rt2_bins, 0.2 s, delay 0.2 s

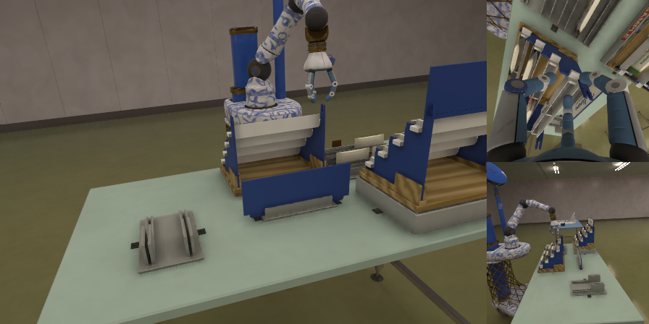R 539 49 272, 10 -1 -99, 99 -1 10, 43, tips 0 -29 146, 25 15 147, -25 15 147. Base. Camera 1552 -500 492, -90 24 -36, 28 96 -7

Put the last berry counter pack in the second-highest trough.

0 132 166 134 128 129 128 179 128 128 128 128 128 128 128 128 128 128 128 128
